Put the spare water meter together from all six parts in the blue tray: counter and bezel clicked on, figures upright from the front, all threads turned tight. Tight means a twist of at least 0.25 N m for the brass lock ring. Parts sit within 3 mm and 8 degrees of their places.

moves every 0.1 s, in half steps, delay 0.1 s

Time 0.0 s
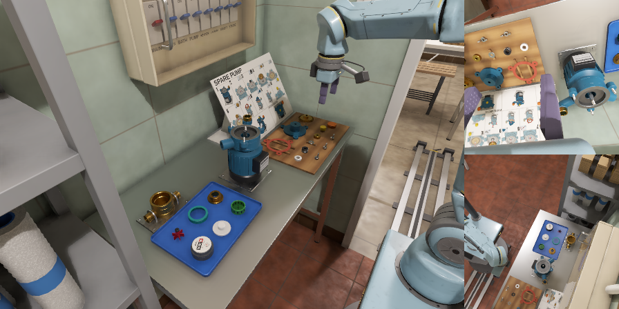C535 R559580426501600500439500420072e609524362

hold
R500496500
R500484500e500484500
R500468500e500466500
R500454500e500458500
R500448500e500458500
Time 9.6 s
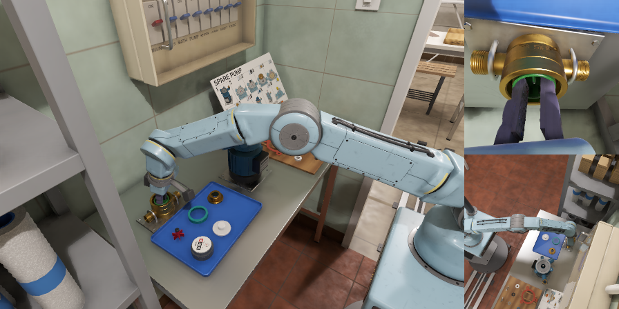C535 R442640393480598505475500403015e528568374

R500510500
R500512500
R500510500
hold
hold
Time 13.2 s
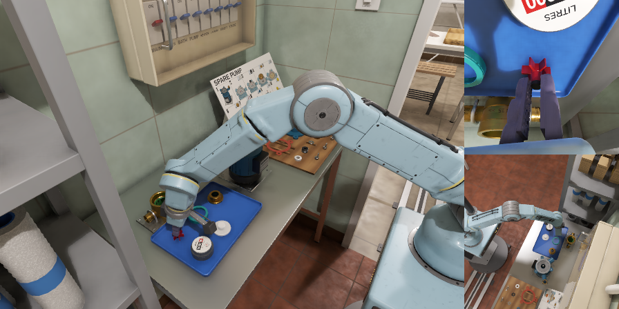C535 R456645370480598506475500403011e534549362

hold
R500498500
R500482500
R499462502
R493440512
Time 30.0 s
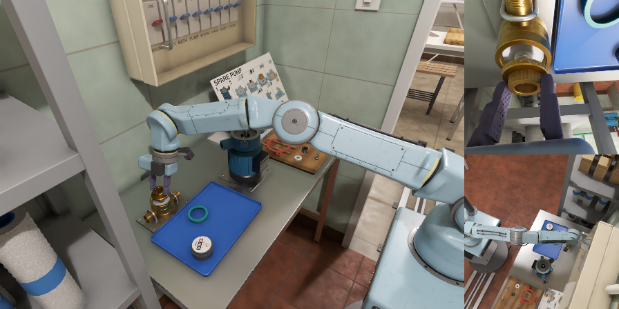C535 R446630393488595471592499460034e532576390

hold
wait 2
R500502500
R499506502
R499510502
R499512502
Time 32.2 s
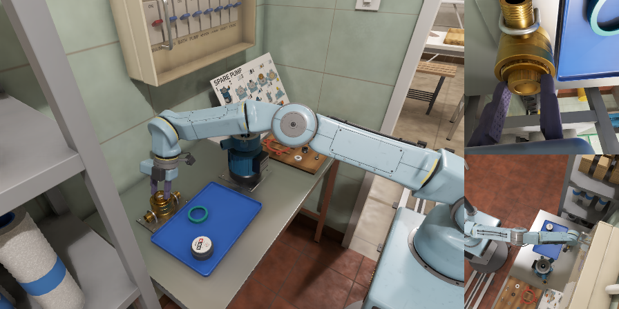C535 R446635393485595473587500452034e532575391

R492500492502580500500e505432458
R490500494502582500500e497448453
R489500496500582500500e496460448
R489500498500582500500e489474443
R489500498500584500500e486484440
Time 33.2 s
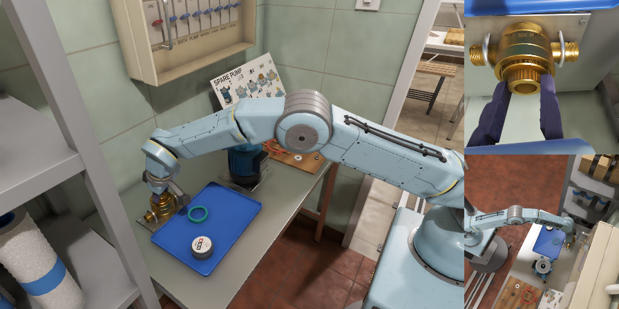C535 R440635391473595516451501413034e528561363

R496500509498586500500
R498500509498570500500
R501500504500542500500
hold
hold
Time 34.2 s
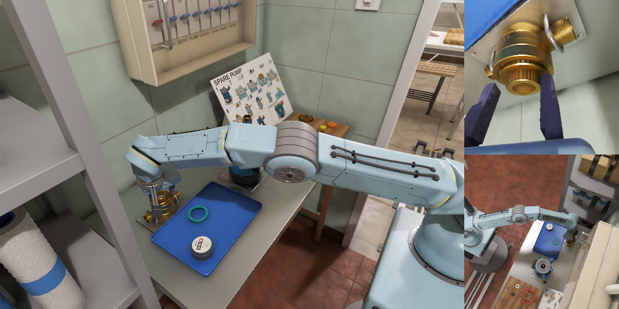C535 R438635392482595525419500441048e524571358

R516498490500402500500
R517500492500406500500
R516500496500410500500
R515500501500414500500
R515498503500416500500
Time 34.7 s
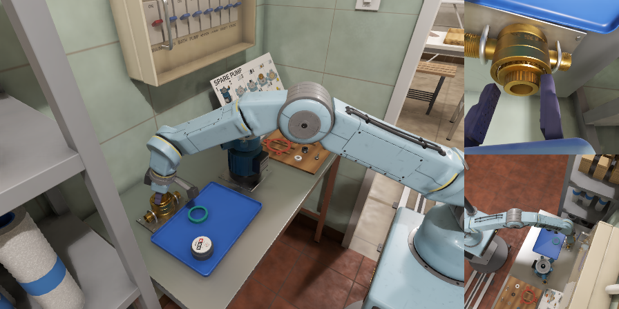C535 R442635390470595501497501400048e532558372

R515500505500416502500
R514500507500418502500
R514502509500420500500
R511502512500420500500
R509502512500422500500e488568527
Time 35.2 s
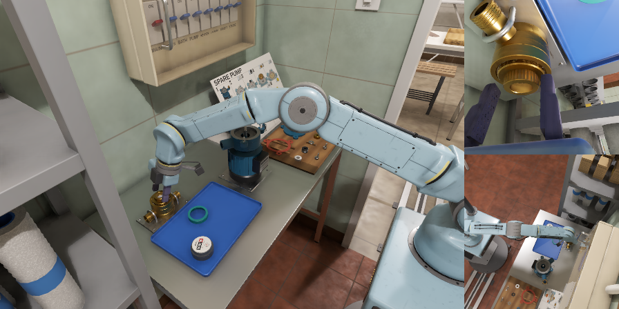C535 R446635391477595480569501428048e534563386

R502500508500460500460
R492502502500526500460e500486490
R488500493500570500460e500446465
R488498493500584500460e502440454
R488498494500586500500e501450452
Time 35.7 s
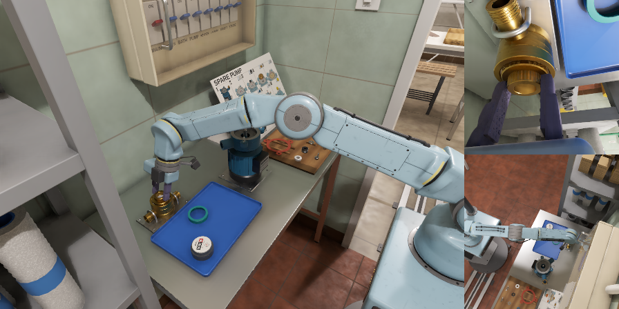C535 R445635392479595478575501434035e533567386

R489498496500584500500e497462449
R487498499500584500500
R487498499500586500500
R486498501500588500500
R487498505498590500500
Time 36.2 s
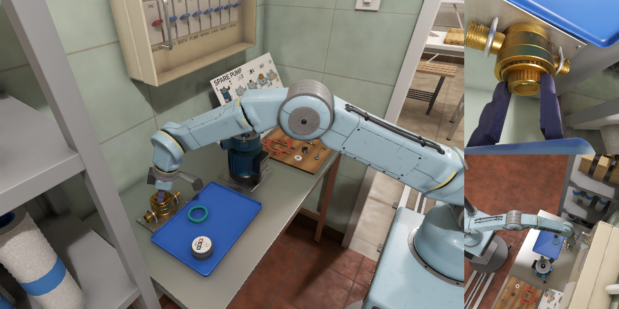C535 R442635391469595500504501400034e531558371

R487498507498592500500
R488498509498596500500
R490498510500594500500
R492498510500580500500
R494498512500570500500
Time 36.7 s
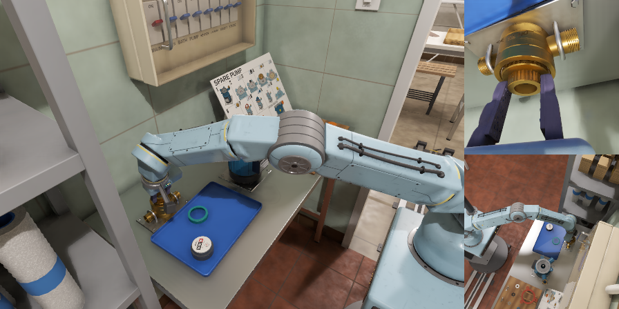C535 R439635392481595523425501434034e525568356

R497498505500532502514
R497498495500476502500
R499500488500434500500
R507502486500412500500
R514500489500404500500
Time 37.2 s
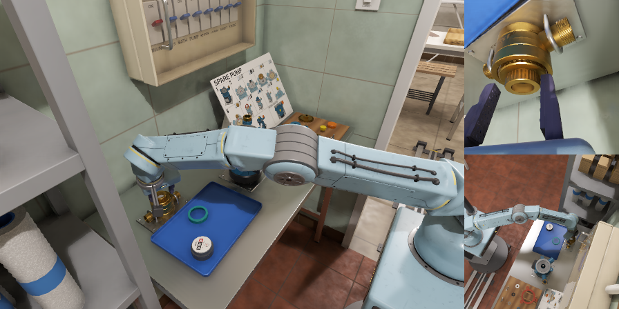C535 R438635392482595524421501439048e524571356

R516498490500404500500
R515500494500408500500
R516500496500410502500
R516500500500412502500
R517498502500412500500
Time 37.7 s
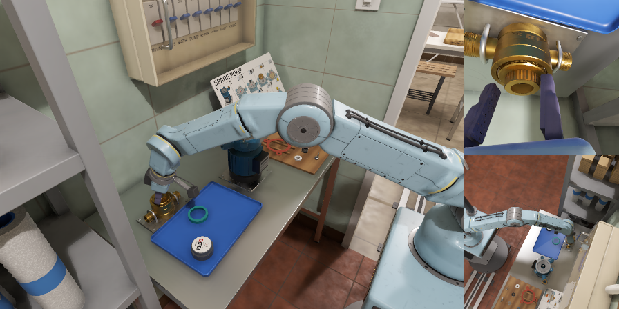C535 R442635390469595501498501400048e531558370

R515500505500414500500
R514500507500416500500
R512502509500418500500
R511502512500420500500
R509502512500424500460e490566529
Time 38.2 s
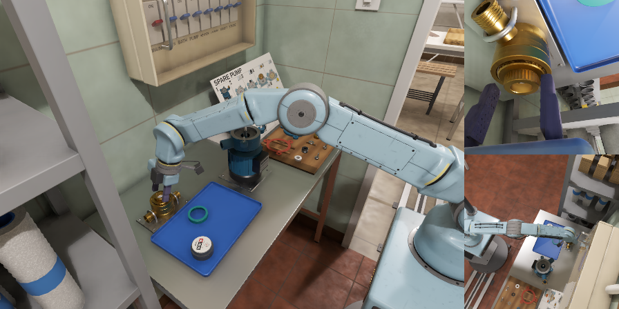C535 R446635391478595479571501430048e533564384

R501500506500474500460e494530512
R490502500500540500460
R486498491500574500462e505448468
R488498493498584500500e502442454
R488498494500586500500
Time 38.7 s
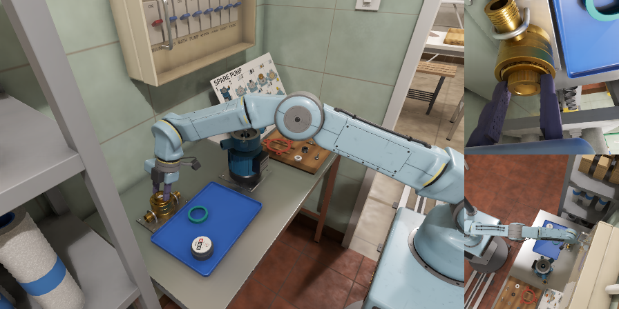C535 R445635392479595478572500431035e533566385

R487498497500586500500
R485498499500588500500
R486498501500590500500
R486498503500588500500
R485498506500590500500
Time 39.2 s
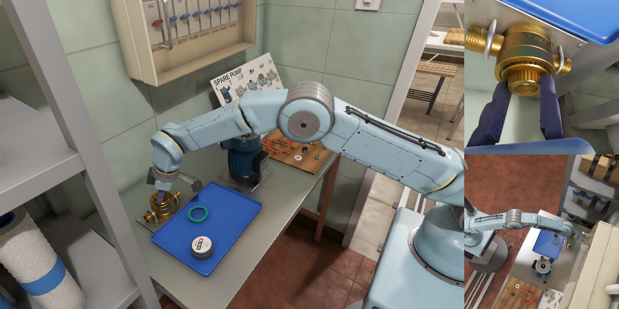C535 R442635391469595501498500400034e531558369

R485498508500594500500
R488498511500596500500
R490498510500590500500
R493498512500578500500
R494498512500568502500
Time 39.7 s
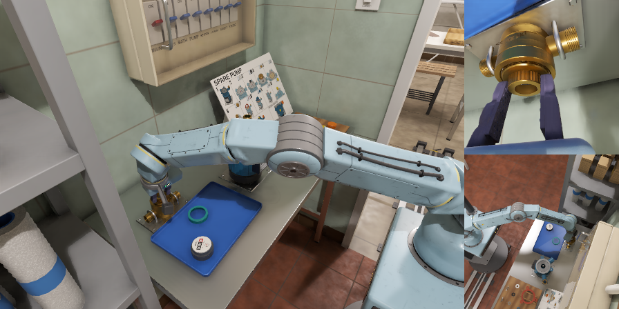C535 R439635392482595524422501437034e524570355

R498498509500542502500
R501498504500516502500
hold
hold
R499498496500468500514
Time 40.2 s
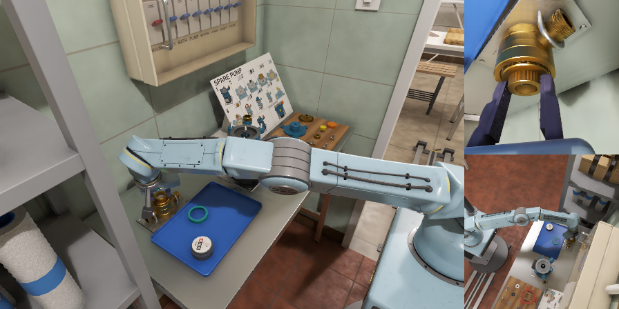C535 R438635394490595529406501466034e522581357

R497498488500436500500
R501498485500418502500
R509498488500408500500
R516498488502404500500
R515500492502408500500
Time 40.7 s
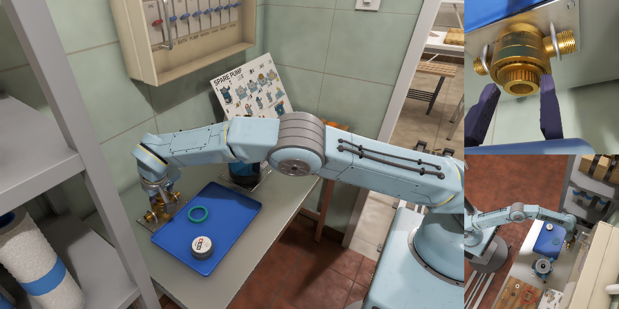C535 R439635391476595518440500420048e526565357

R517498494500410500500
R518498500500412500500
R517500502500412500500
R515500503500414500500
R514502507500414500500
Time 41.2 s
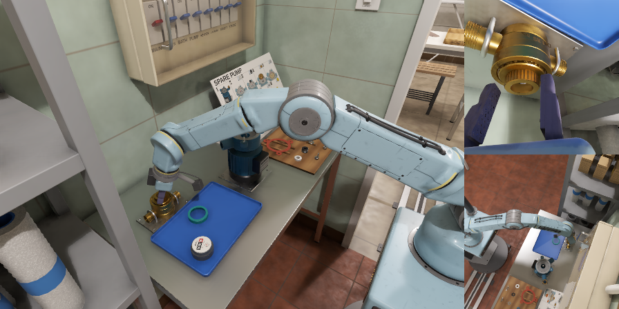C535 R443635390470595494522501402048e532558374

R514500509498416500500
R513502511498418500500
R509502512500418500500e491564533
R504502509500450500460e492548520
R495502503500516500460e499496496
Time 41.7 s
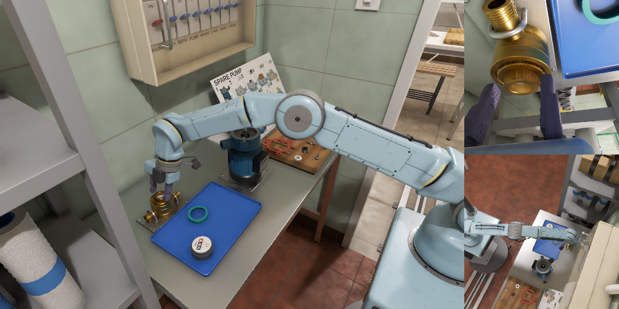C535 R447635392483595474585501447048e532569386

R487498495500566500460
R486498493500582500462
R488498493500582500500
R487498495500582500500
R487498497500584502500
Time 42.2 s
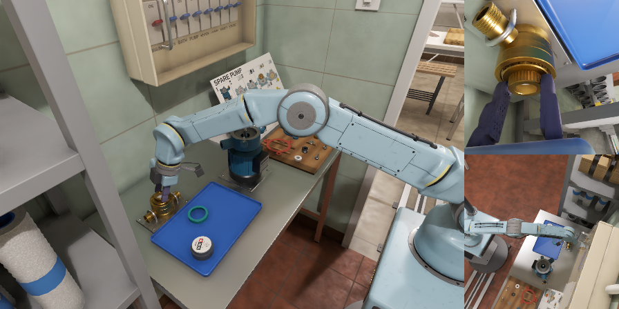C535 R445635391474595485551500414034e533562381

R485498499500586502500
R484498502500588500500
R484498504500590500500
R485498506500592500500
R486498509500594500500
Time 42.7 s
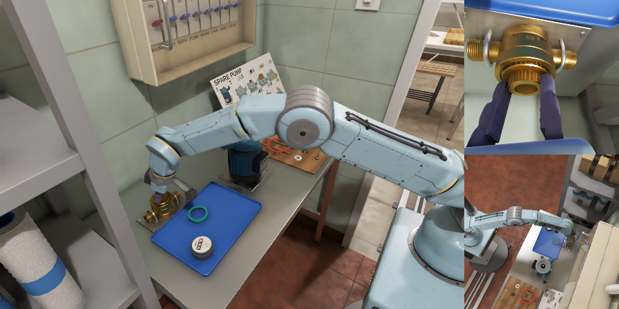C535 R441635391471595509471501404034e529559365

R488498511500594502500
R492498510500582502500
R494498512500570502500
R496498507500548502514
R498498499500494502500
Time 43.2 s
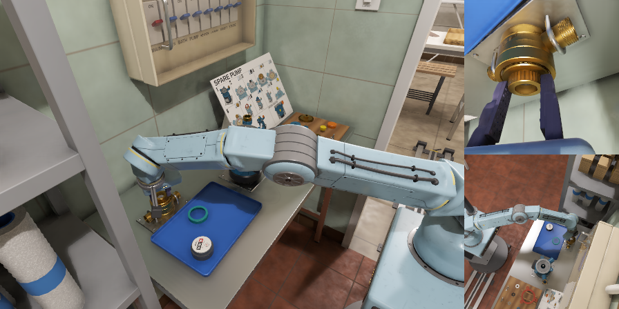C535 R439635393487595527411501455034e523575357

R498498490500448502500
R503498485500420500500
R509500488502408500500
R514500491502406501500
R515498492500406500500
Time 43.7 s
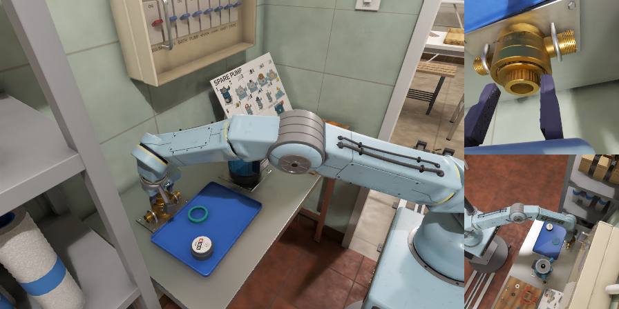C535 R439635391476595519440501420048e526565358

R516500496500408500500
R516500500500410500500
R516500500500412500500
R515500505500414500500
R516500509500416500500
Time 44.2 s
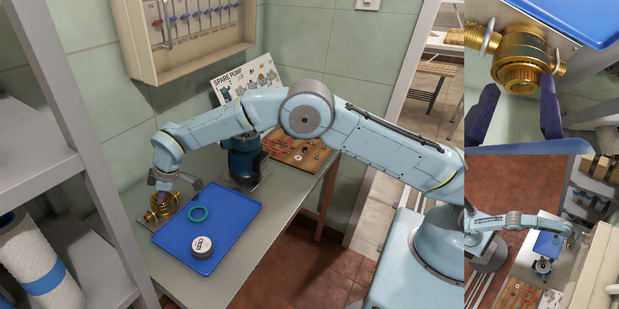C535 R443635390470595494523501403048e533558375

R514500509500418500500
R512502509500418500500
R509502510500420500500
R504500509500450500460e492546518
R495500503498514500460e500498500
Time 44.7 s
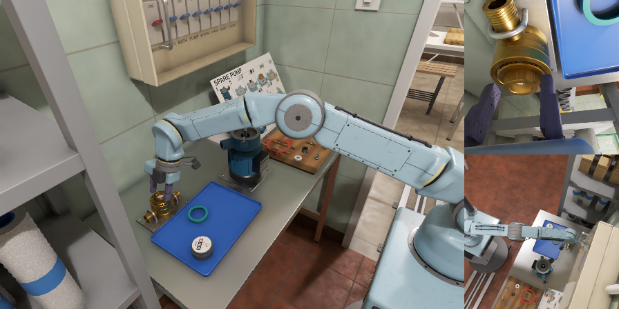C535 R447635392483595475585501447048e532569386

R487500499498564500460
R486500493500580500462
R488500493500582500500
R487500495500584500500
R485500495500584500500
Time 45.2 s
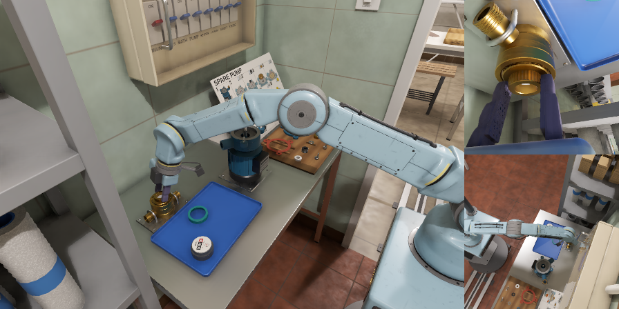C535 R445635391474595484552500415034e533562382

R485500497500584500500
R484500500500586500500
R484500504500588500500
R485500506500592500500
R485500508500594500500
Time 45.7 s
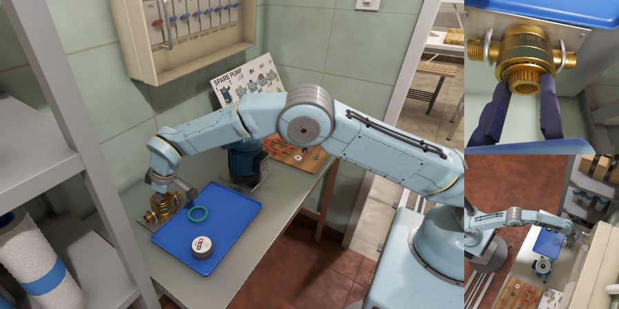C535 R441635391471595509473501404034e530559366

R486500511500596500500
R490500510500586500500
R493500512500572500500
R496500509502558500500
R497500507502534500500
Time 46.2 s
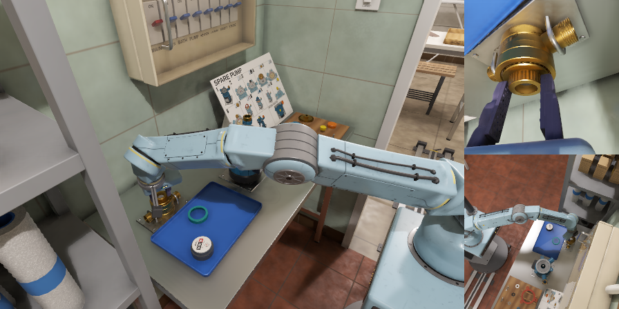C535 R439635393487595527411501454034e523575357

hold
hold
R500500502500494500514
R499500496502468501500
R499500488502442501500
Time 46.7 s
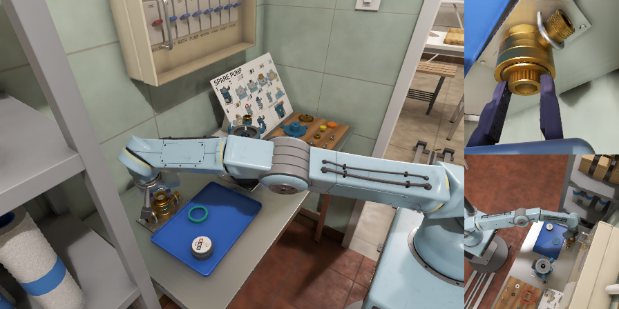C535 R438635393490595529406501466037e522581359

R502498483500422500500
R509500486500408500500
R514498489502402500500
R516496490502406500500
R516500496500408500500
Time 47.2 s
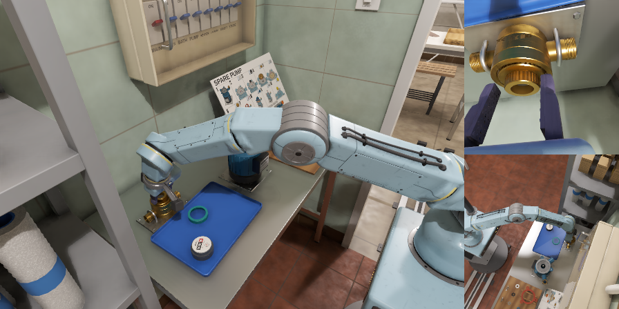C535 R440635390473595515454501411048e528562361

R516500500500412500500
R517500502500414500500
R515500503500416500500
R514500507500418500500
R514500509500418500500
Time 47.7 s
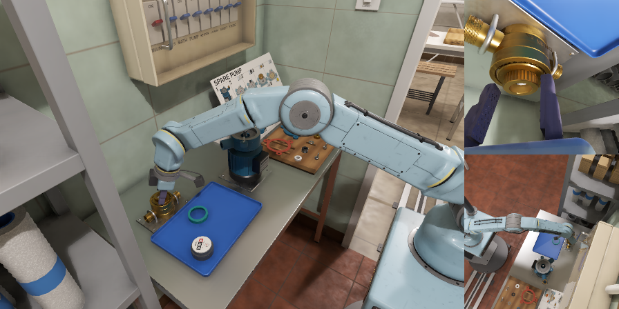C535 R444635390471595490535501406048e533559378

R513502511500418500500
R509500512498420500500
R507502511498432500460e489564525
R499502504500492500460e497514505
R489500498500554500460e503460477
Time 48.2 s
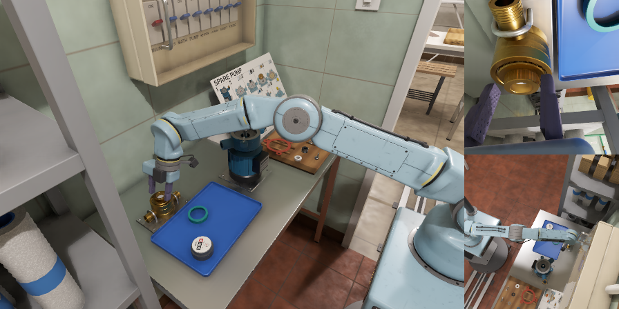C535 R447635392485595473589501454048e532572388

R486496491500582500460e504442462
R488498493500586500500
R487498495500584500500
R487498497500584502500
R487498497500584502500
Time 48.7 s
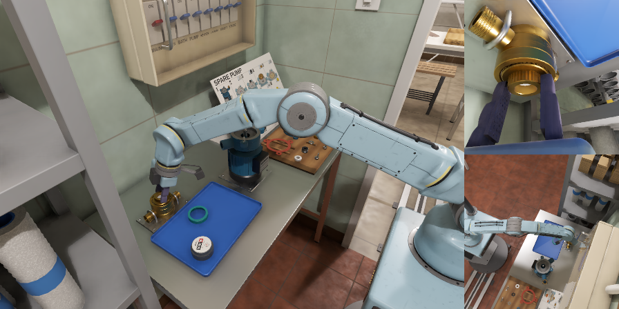C535 R444636391473595487542500409035e533561379

R485498499502586501500
R486498501502588500500
R486498503502590500500
R487498507500594500500
R488496509500596500500
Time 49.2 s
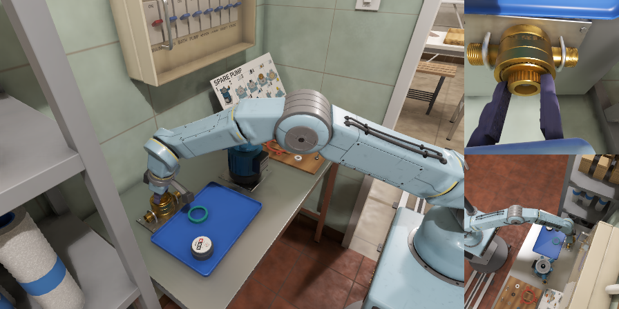C535 R441636391472595512461500408034e528561362

R492498508502588500500
R494498508502576500500
R495498505502556500514
R497498497502500500500
R499498488502446500500
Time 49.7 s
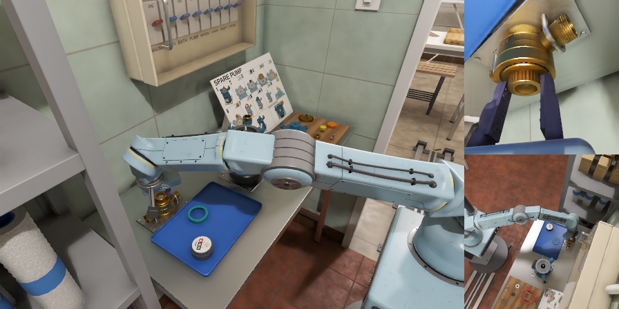C535 R438635393488595528409500459035e522577357

R505500487500416500500
R512500489500404500500
R514500491502402500500
R517498492502406500500
R518500496500410500500
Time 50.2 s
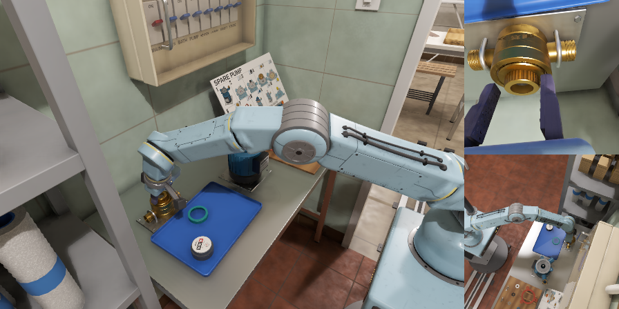C535 R440635390472595513460501409048e528561361

R516500500500410500500
R515500503500412500500
R515500505500414500500
R514500509498416500500
R513500511498418500500
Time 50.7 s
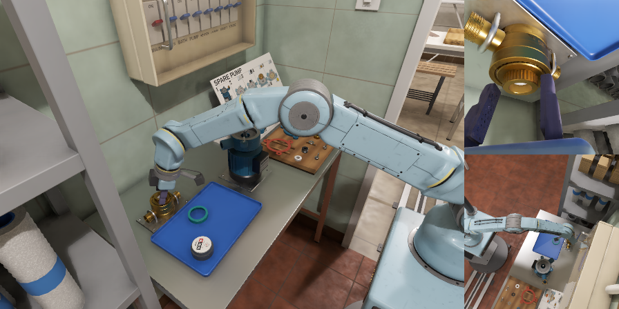C535 R444635390472595488542501409048e533559379

R513502511500420500500
R511502512500418500500e491566531
R502502508500458500460
R492502502500526500460e499486488
R486498493500572500460e502450465
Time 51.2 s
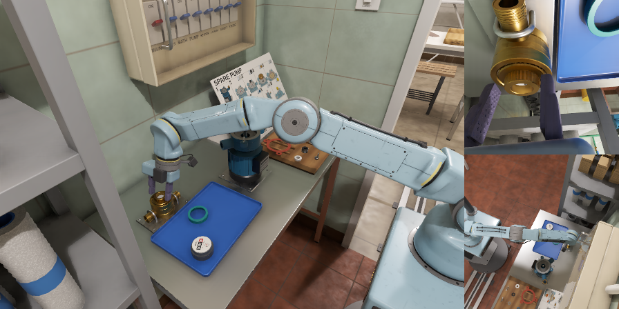C535 R447636393486595473589500454046e532572388

R488498493500584500464e505444460
R488498494500584500500
R487498495500586500500
R487498497500588502500
R487498499500588502500
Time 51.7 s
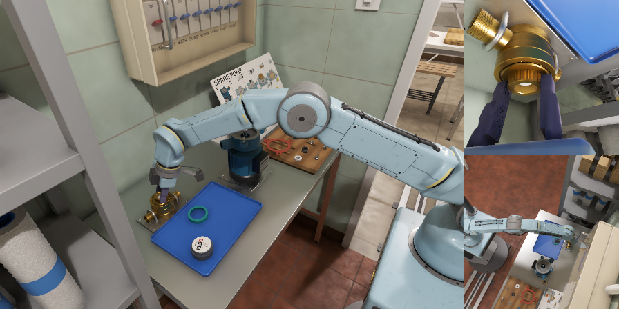C535 R444636391472595489535500406034e532560377

R486498501502588500500
R486498503502590500500
R487498505502594500500
R487498507502596500500
R490498509502594500500
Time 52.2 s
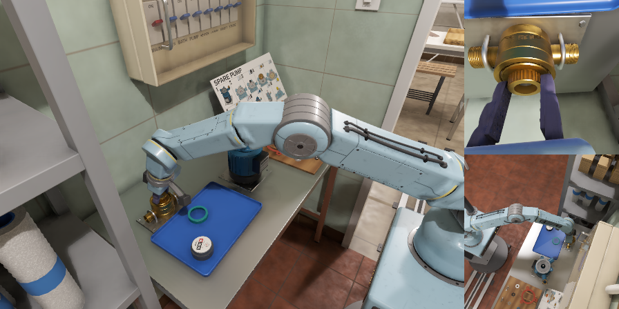C535 R440636391473595514452500412034e527562360

R494498508502582500500
R496498507502570500500
R499498504502548500500
R500498502500520500500
hold
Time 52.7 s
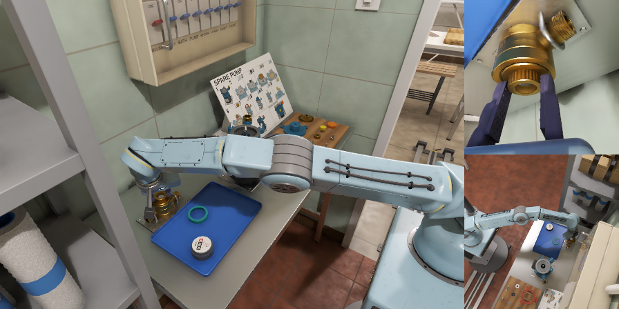C535 R438636394489595529406500465034e522579357

R501498498
R501498498500498498514
R501498494500474500500
R499498488500440500500
R503498485500416500500
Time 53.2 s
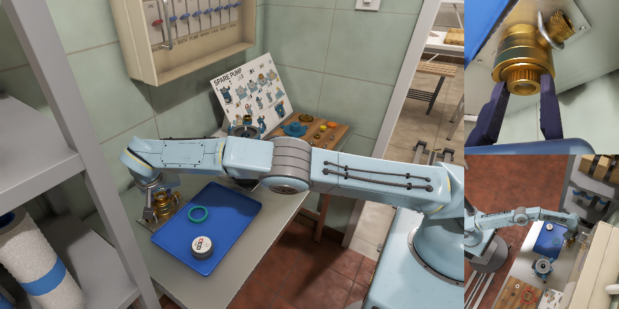C535 R438636393488595528409500460041e522578356

R508502490502406500500
R514500491502404500500
R516498490500406500500
R518498496500408500500
R518498498500410500500
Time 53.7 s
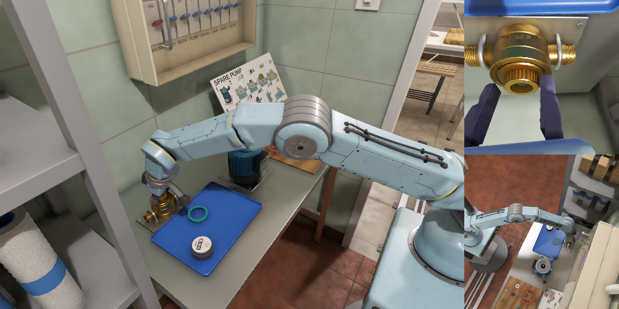C535 R440636390471595509471501404048e529560363

R516500500500412500500
R515500505500414500500
R514502509500414500500
R514500509500414500500
R513502511500416500500
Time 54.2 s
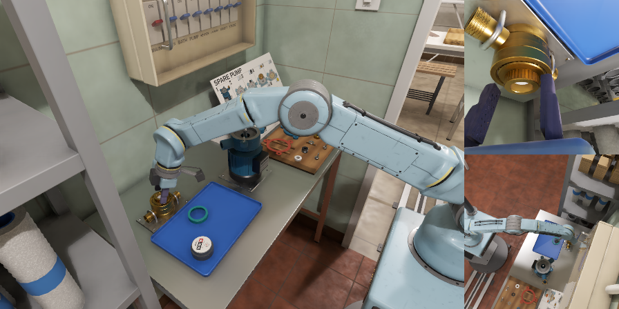C535 R445635390474595485552501415048e533560380

R511500512500418500500
R504502509500444500460e492552520
R494502501500510500460e500502500
R487500497500564500460e508458482
R488498493500582500460e508446473
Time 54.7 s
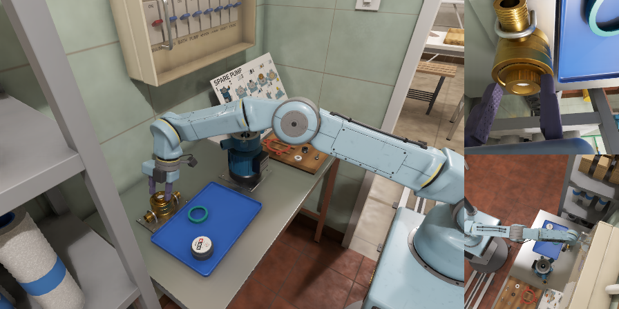C535 R446636393484595474585500448041e532570386

R488498494498582500500e504452466
R487498495500582502500e500460457
R487498497500584502500e494470448
R485498499500586500500
R486498501502586500500
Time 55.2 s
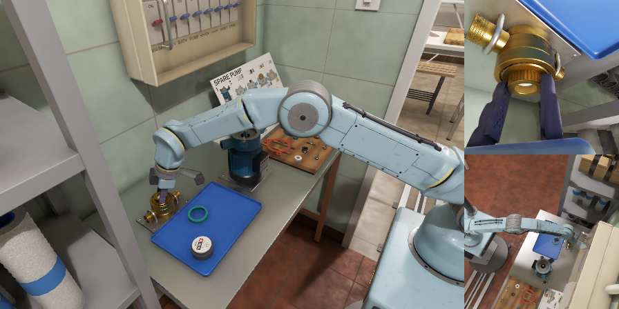C535 R443636391470595493524500403034e532559376

R484498504502588500500
R485498506502592500500
R486498509502596500500
R488498511502596500500
R490498510502586500500
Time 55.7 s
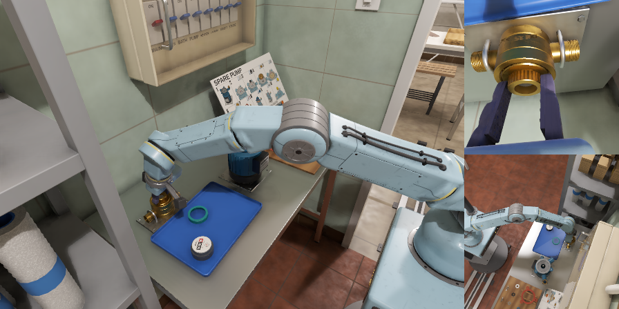C535 R440636391476595517442500419034e527564359

R494498512502572500500
R496498507502546500514
R498498499502492500500
R498500490502444500500
R505500485502418500500
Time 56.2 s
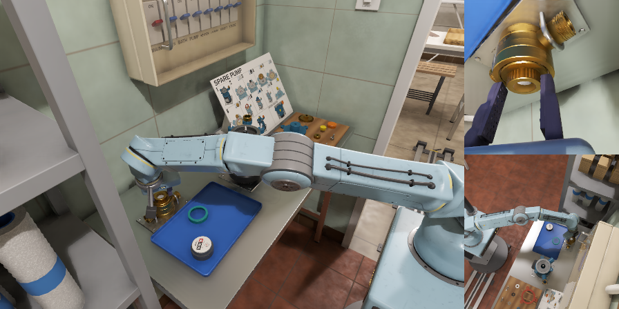C535 R438635393486595527411500454045e523576357

R511500487502406500500
R516498490500404500500
R517498494500408500500
R516500496500410500500
R516500498500410500500
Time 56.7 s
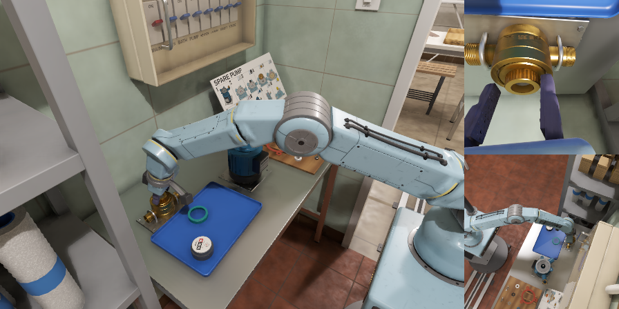C535 R441636390471595508476501403048e529559365

R517500502500412500500
R515498505500414500500
R514500507500416500500
R512502509500418500500
R513502511500420500500
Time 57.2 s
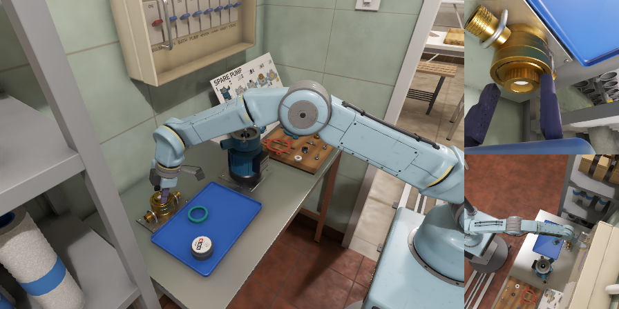C535 R445635390475595484556501417048e533561381

R510502510500420500500e491562533
R504502507498456500460e494544520
R493502504498522500460e501492494
R486498493500566500460e504454472
R486498493500582500460e503444460
